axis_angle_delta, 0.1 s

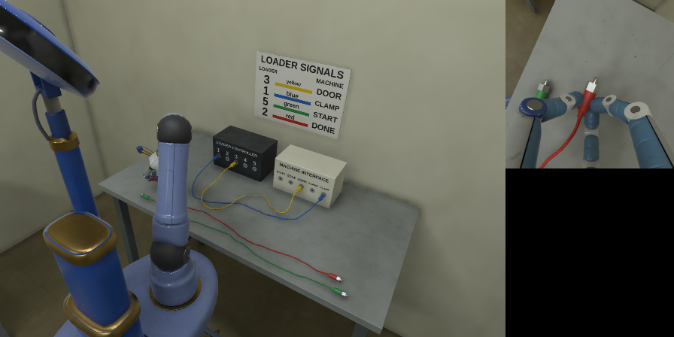R 363 390 60, -3 49 -87, 99 -10 -9, 8, tips 0 -17 146, 5 6 143, -7 7 143. Base. Camera -400 -539 874, 72 43 -55, 53 -85 3

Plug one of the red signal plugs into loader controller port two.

position: 2.1 -1.8 1.4; rotation: -0.05 0.01 -1.00 9.5; gripper: 0.0; thumb: 0.0 2.6 -1.6; index: -0.6 -1.8 -0.9; middle: 0.6 -1.8 -0.8
base: 0.0 0.0 0.0
